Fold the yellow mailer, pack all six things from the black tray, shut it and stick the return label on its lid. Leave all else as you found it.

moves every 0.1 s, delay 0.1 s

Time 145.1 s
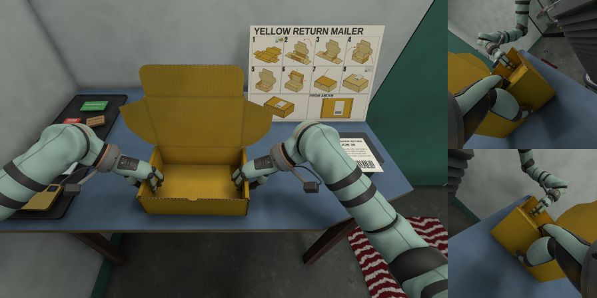C548 R516616319485599500401485502005t513537602i518554604m504554604e588604270 L456615317516599501401516495005t513473604i520457606m503455605e386586260 E500535

B510499500
B510499500
B510499501
B511499501
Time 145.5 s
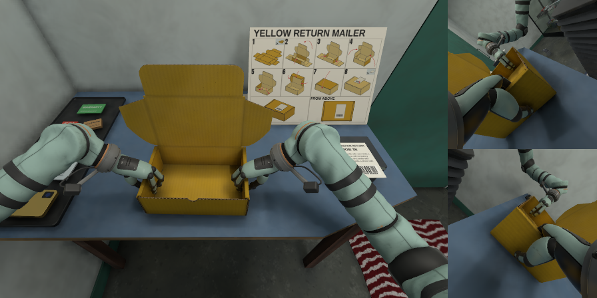C548 R516616318485599500401485502005t513537602i518554604m504554604e588604270 L456615317516599501401516495005t513473604i520457606m503455605e386586259 E500535

Lt502483494i496514493m501505497 B511499500
B510499500
B510499500
B510499500
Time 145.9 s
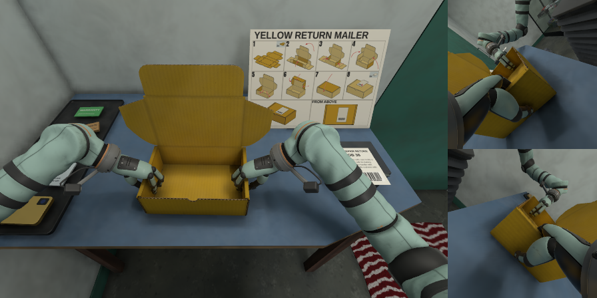C548 R516616318485599500401485502005t513537602i518554604m503554604e588604269 L456615317516599501401516495004t513473604i519457605m504455604e386586259 E500535

B509499500
B509499500
B509499500
B508499501
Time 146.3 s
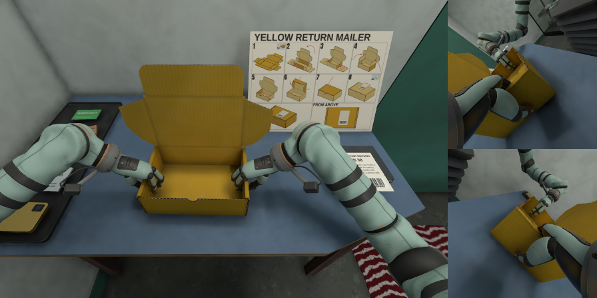C548 R516616318485599500401485502005t513537602i518554604m503554604e588604270 L456615317516599501401516495005t513473604i519457605m504455604e386586259 E500535

B507499501
B506499500
Rt501510496 B506499500
B505499500
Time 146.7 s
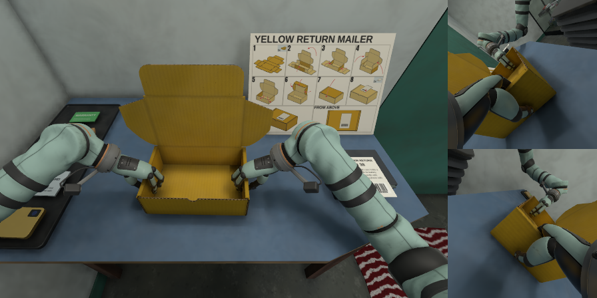C548 R516616318485599500401485502005t513537602i518554604m503554604e588604269 L456615317516599501401516495005t513473604i519457605m504455604e386586259 E500535

B504500500
hold
B501500500
hold
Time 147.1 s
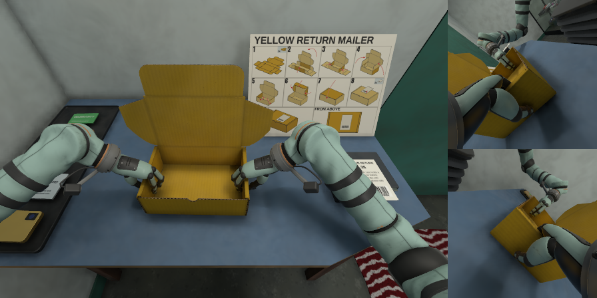C548 R516616318485599500401485502005t513537602i518554604m503554604e588604269 L456615317516599501401516495005t513473604i519457605m504455604e386586259 E500535

hold
B501500500
B502500500
B502500500
